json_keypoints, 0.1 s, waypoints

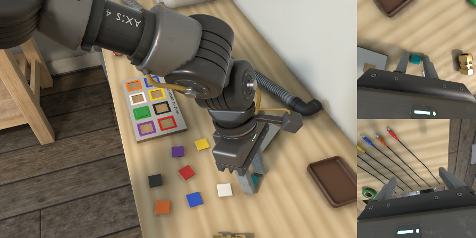R 498 23 114, 0 0 -100, 0 -100 0, 110. L 568 473 17, 23 -25 -94, -74 -67 0, 37. Camera 374 209 526, 15 65 -74, 96 -28 -5
{"right": {"points": [497.9, 23.5, 234.2, 497.8, 88.4, 114.2, 497.9, -41.6, 114.3]}, "left": {"points": [540.1, 503.4, 129.9, 547.1, 454.0, 17.2, 589.0, 492.2, 17.3]}}

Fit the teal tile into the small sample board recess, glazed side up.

{"right": {"points": [498.0, 23.6, 234.0, 497.9, 88.6, 114.0, 498.0, -41.4, 114.0]}, "left": {"points": [539.8, 503.6, 130.1, 555.0, 461.8, 17.4, 580.6, 485.2, 17.5]}}
